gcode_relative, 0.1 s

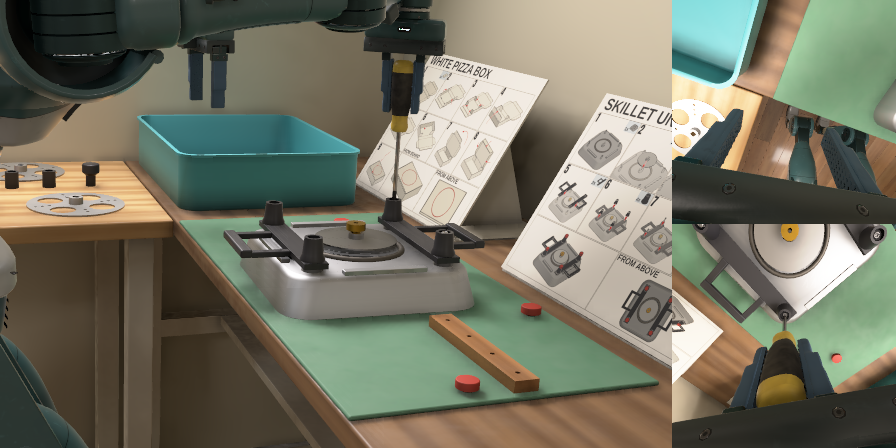R 575 -2 1040, 0 0 -100, -77 63 -1, 29. L 401 296 1011, 1 -1 -100, 0 -100 1, 80. Base. Camera -233 -1226 1241, 49 84 -25, 87 -49 6

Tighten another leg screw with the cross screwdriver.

T1 G91 G1 X0.5 Y0.4 Z-0.3 A0.0 B0.0 C12.7 S0.1
